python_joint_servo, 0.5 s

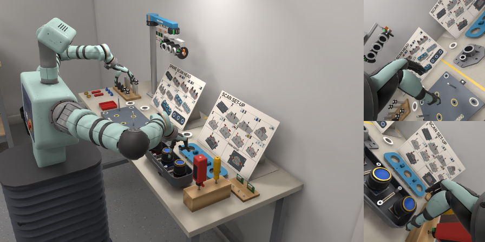R joints 53 91 -58 129 70 -65 80, 443 -301 972, 0 -1 -100, 100 8 0, 60, tips 13 -10 103, 13 87 104, 5 36 63. L joints 47 90 -27 128 98 -85 75, 442 298 1081, 0 0 -100, -100 9 0, 71, tips 13 3 105, 18 -81 106, 3 -82 105. Torso joints 271. Base. Camera -169 -1354 1746, 45 77 -46, 86 -50 1
right.servo_j([0.930, 1.587, -1.008, 2.256, 1.228, -1.127, 1.391])
right.gripper.move(0.060)
right.move_thumb(0.013, -0.010, 0.103)
right.move_index(0.013, 0.087, 0.104)
right.move_middle(0.005, 0.036, 0.063)
left.servo_j([0.818, 1.576, -0.475, 2.237, 1.702, -1.481, 1.301])
left.gripper.move(0.071)
left.move_thumb(0.013, 0.003, 0.105)
left.move_index(0.018, -0.081, 0.106)
left.move_middle(0.003, -0.082, 0.105)
torso.move(0.271)
base.move(0.000, 0.000, 0.000)

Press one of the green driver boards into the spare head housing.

right.servo_j([1.066, 1.387, -1.099, 1.953, 1.213, -1.291, 1.263])
right.gripper.move(0.028)
right.move_thumb(0.013, 0.013, 0.105)
right.move_index(0.013, 0.066, 0.105)
right.move_middle(0.006, 0.036, 0.062)
left.servo_j([0.821, 1.580, -0.472, 2.239, 1.708, -1.482, 1.301])
left.move_thumb(0.012, 0.003, 0.104)
torso.move(0.269)
